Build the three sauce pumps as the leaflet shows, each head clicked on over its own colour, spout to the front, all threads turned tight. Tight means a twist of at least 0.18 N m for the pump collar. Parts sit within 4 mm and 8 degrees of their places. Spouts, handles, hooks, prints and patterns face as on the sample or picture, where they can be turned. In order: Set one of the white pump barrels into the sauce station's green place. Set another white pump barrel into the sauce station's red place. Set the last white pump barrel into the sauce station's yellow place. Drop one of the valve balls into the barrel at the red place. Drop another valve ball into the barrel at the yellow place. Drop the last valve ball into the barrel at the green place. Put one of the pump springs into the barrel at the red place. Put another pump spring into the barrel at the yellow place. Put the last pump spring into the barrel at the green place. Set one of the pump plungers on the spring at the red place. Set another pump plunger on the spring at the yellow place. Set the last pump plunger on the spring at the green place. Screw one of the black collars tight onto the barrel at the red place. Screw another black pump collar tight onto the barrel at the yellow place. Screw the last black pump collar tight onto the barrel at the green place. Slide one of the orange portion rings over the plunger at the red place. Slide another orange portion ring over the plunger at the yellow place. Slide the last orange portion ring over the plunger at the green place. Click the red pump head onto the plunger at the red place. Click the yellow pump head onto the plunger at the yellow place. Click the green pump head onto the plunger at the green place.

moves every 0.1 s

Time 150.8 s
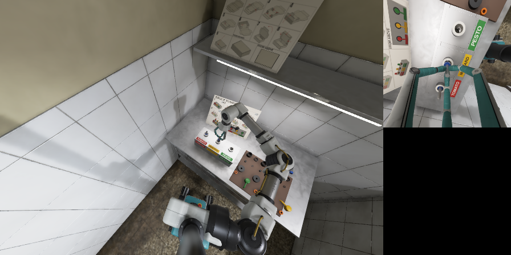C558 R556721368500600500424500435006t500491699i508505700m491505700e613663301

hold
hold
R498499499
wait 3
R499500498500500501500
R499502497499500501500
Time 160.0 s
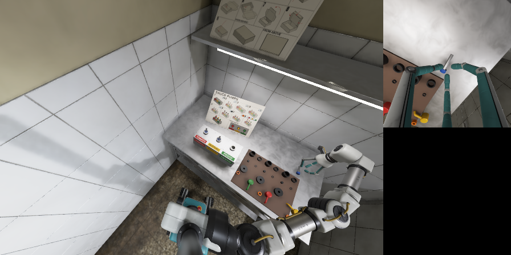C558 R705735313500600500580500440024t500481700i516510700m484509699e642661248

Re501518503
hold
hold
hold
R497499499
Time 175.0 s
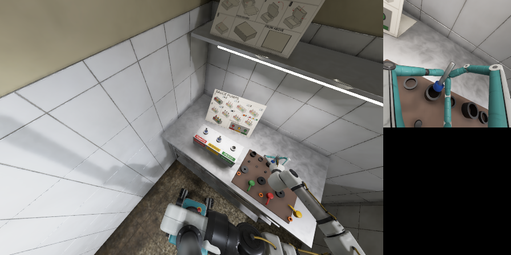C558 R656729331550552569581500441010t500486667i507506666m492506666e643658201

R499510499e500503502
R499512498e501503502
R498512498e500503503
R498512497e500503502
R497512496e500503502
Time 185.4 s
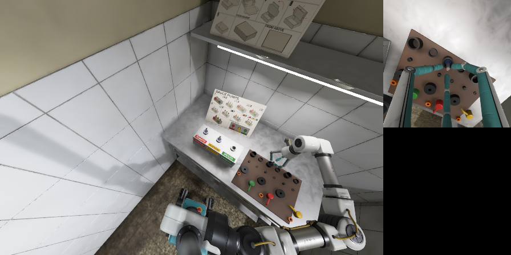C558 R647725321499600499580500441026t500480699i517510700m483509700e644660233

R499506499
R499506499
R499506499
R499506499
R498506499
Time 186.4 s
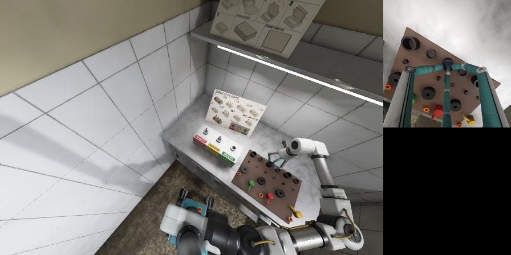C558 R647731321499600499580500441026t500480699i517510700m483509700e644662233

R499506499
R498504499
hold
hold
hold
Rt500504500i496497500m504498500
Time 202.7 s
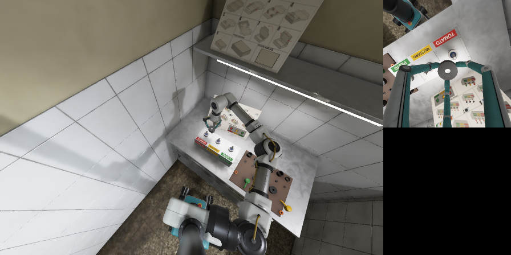C558 R540713381500600500509500600047t500472699i527516699m473516699e596652312

hold
hold
R498499499
hold
hold
Rm516493496
R498499499
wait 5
R490501502
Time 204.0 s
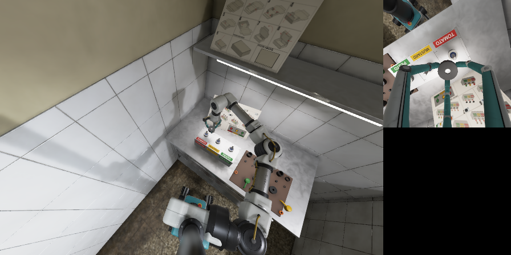C558 R540713381499600500509500600047t500472699i527516699m474516699e596652313

R481504505
R476509506
R478512506
R486513503
R493511501
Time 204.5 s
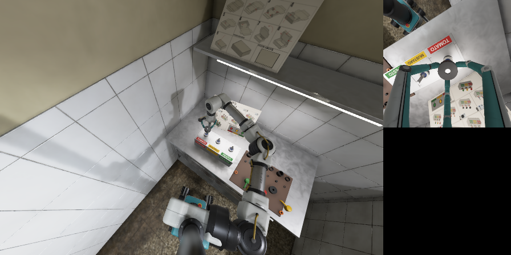C558 R532717383500600500509500600047t500472699i527516699m474516699e590654316

R498510499
R499512499
R499518499
R499524499t500509498i484493496m515492496
R499528499
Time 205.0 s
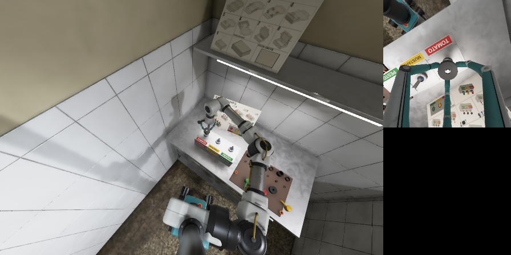C558 R532725383500600500509500600047t500472699i527516699m473516699e590658316

R499529499
R499526499
R499519499
R499511499
hold
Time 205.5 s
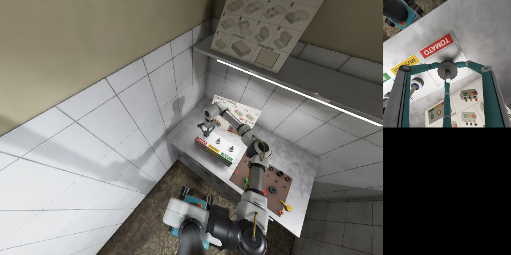C558 R532735383499600501509500600047t500471699i526516699m473515699e590663315

hold
hold
hold
hold
hold
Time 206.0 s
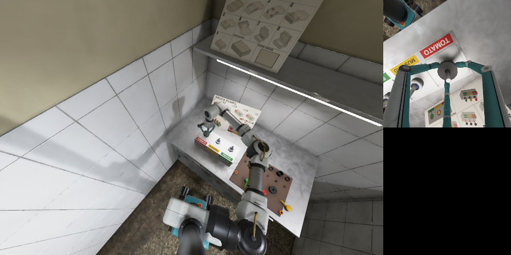C558 R532735384499600501509499600047t500471699i526516699m473515699e590663316

hold
hold
hold
Ri486492496m516494496
hold
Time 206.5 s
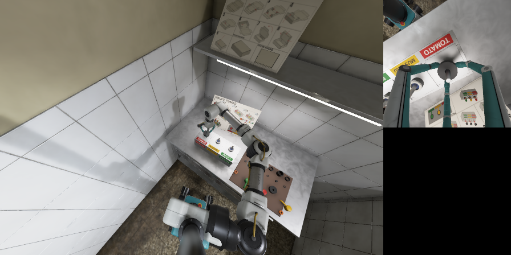C558 R532735384499600501509499600047t500471699i526516699m473515699e590663316

R499502499499501499500
R498502499499516500500
R498502500499536500500
R498502500499553500500
R498502499499561500500i483494497m514491497
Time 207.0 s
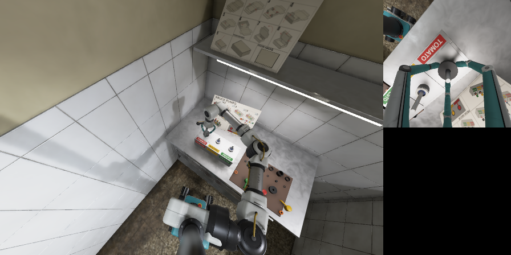C558 R532736384500600500543500590047t500472699i528515699m475517699e590664316

R498499499499563500500
R498499499500564500500
R499499499500564500500
R499499499500564500500
R499499499499563500500e498508499
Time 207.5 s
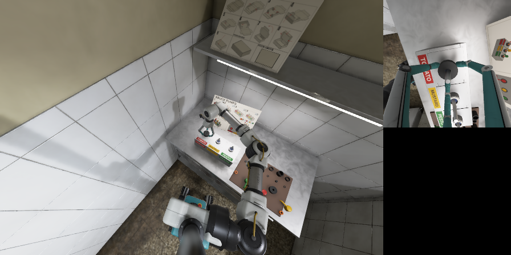C558 R532736384499600500599501515047t500472699i528516699m475516699e590665315

R499499499499563500500
R500499499500563500500
R500499499500564500500
R500499499500564500500
R500499499500564500500
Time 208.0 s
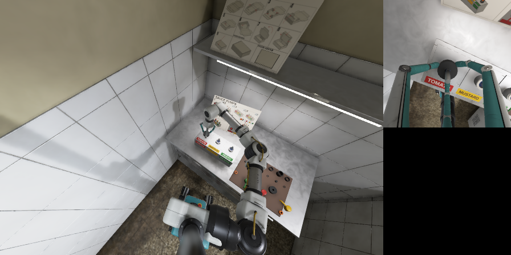C558 R532737384499600500568501427047t500471699i527515699m474515699e589668315

R500499499500563500500
R500499498499563500500
R500499498499564500500
R500500498500564500500
R500500498500564500500
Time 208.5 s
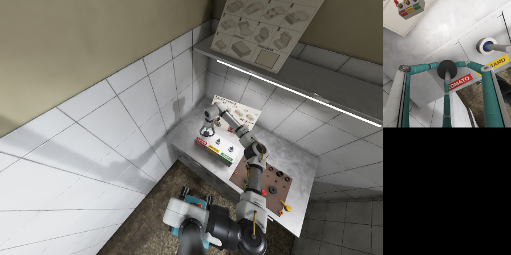C558 R532737384499600500487500401047t500470699i526515699m473514699e589669315

R500499498500563500500
R500499498499563500500
R500500498499563500500
R500500497500564500500
R499499497500564500500
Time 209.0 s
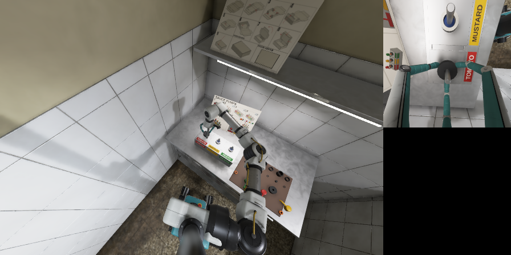C558 R532737384500600500407500464047t500471699i525516699m472515699e589671315

R499499497500564500500
R499500498500563500500i487492496m517494495
R499499498500548500500
R499499498500527500500
hold
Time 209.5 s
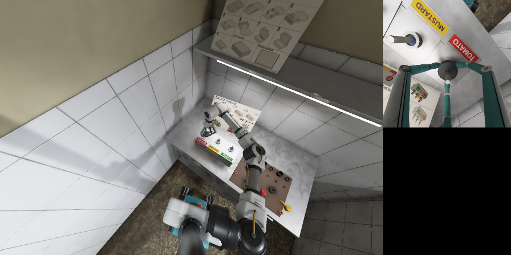C558 R532737384500600501410500543047t500472699i526516699m473516699e589673314

Rt500508499i486490496m516492496
hold
Rt500507499i487491497m515493497
Rt500503499i494496499m507497499
R499499498499498500500t500500499i500501500m500501500
R499499498499497500500t500499500i501501500m499500500
R498499499500496500500t500498500i502501500m499501500
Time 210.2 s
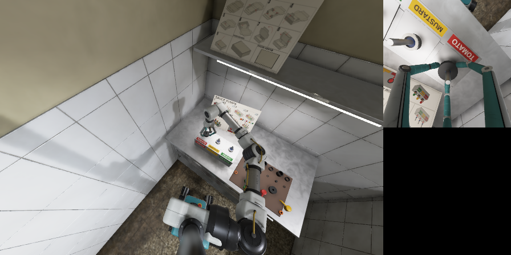C558 R532737383500600500410500544050t500471699i527518699m471518700e589673315

R498499499500483500500t500497500i502500500m499501500
R499499500500464500500t500496500i503501500m498502500
R499499500500448500500t500494500i504501500m496502500
R499499500501440500500m497501500
R499499500501437500500m499500500
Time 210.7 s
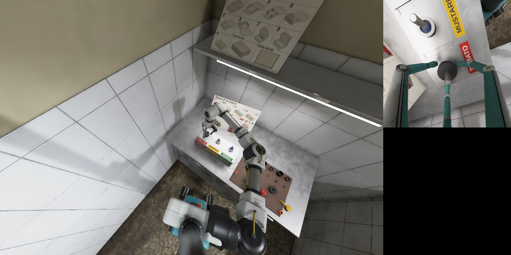C558 R532737384500600500401500490060t500464699i531519699m467519700e589671315

R499499500501436499500t500498501
R498499500500436499500
R498499500500436499500
R498499499500436500500
R498499499500436500500
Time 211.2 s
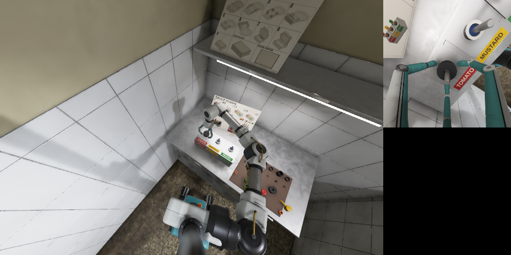C558 R532737384500600500454500411062t500462700i532519699m467519700e589669315

R498499499500436500500e500499500
R498499500500436500500
R498498499500436500500
R498498499500436500500
R498498499500436500500
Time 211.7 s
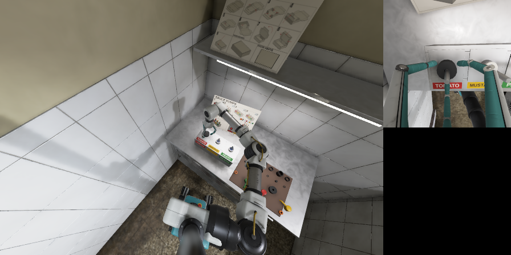C558 R532737384500600500548500412062t500462700i532519699m467519700e589667315

R498499499500436500500
R498500499501436500500
R498500498501435500500
R499499498500435500500
R499498498500436500500
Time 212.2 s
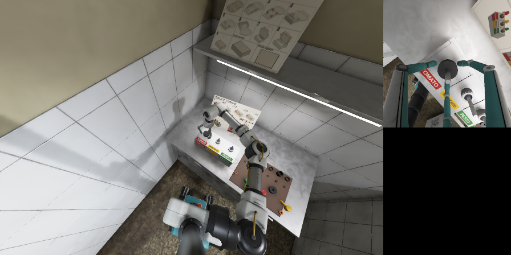C558 R532737384500600500600500493062t500462700i532519699m467519700e589666315

R499499499500436500500
R499499499500437500500
R499499499500452500500
R499499499500473500500
hold
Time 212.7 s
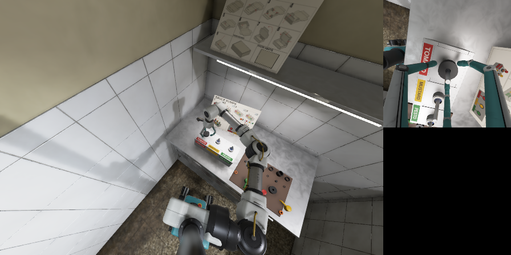C558 R532737384500600500574500567062t500462700i532519699m467519700e589665316

hold
hold
Rt500502500i499499500m501499500
Rt500506500i496497500m504497500
hold
Rt500506500i496498500m505497500
